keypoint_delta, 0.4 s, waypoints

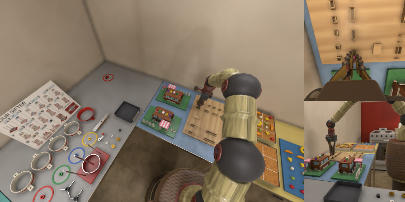R 402 867 589, 0 100 0, -45 0 -89, 6. Base. Camera 935, 0 81 59, 100 0 0

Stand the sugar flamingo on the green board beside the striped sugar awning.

R487457489498500506503500494 B500500500
